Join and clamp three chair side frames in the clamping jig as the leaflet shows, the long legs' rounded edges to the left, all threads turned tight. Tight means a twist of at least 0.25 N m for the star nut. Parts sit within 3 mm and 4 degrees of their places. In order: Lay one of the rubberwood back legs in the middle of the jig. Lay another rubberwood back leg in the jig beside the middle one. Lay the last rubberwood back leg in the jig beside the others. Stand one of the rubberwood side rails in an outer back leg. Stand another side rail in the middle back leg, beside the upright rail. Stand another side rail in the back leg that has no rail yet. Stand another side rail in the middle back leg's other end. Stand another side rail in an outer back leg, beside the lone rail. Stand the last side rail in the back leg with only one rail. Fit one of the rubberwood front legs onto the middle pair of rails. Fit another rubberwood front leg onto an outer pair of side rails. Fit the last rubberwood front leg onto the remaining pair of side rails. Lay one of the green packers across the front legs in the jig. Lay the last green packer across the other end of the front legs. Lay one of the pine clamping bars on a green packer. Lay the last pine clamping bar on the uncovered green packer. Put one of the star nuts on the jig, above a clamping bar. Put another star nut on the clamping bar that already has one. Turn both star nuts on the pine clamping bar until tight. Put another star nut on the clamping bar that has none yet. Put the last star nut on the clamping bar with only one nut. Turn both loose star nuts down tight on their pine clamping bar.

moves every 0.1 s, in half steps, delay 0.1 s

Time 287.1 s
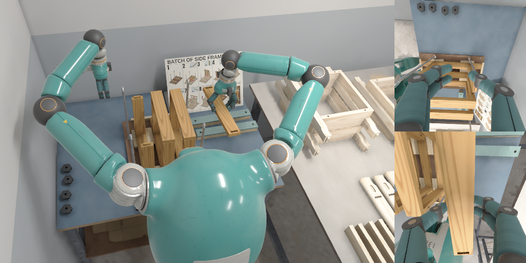C550 R539749495496600494594506532044t500469645i512530647m488530646e616690476 L425737497501600500474501597030t500524645i512477647m488477647e403693427

R413446486497506503500
R406464488497506503500
R401478493500506502500
R394492502500504498500e396486513
R391504505503502497500
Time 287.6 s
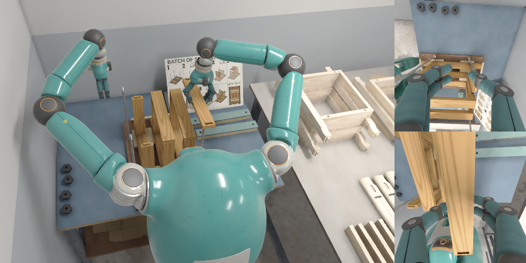C550 R514738493494600493596508527044t500469645i512530647m488530646e594684482 L425737497501600500474500597030t500524645i512477647m488477647e403693427

R392516503505502497500
R393528500505500497500
R396534496505500497500
R397538492505502497500
R399542491505502497500
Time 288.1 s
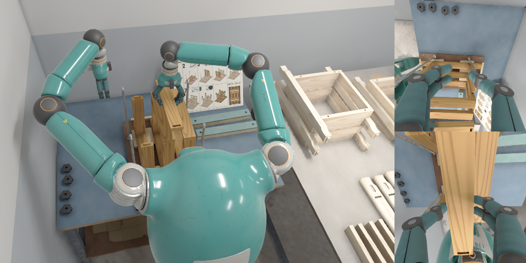C550 R485744493498600496596503526044t500469645i512530647m488530646e563685482 L425737497501600500474500597030t500524645i512477647m488477647e403693427

R404544490505500497500e396528469
R416540491505500497500e407528466
R430536492e425528469
R456540495
R480538499
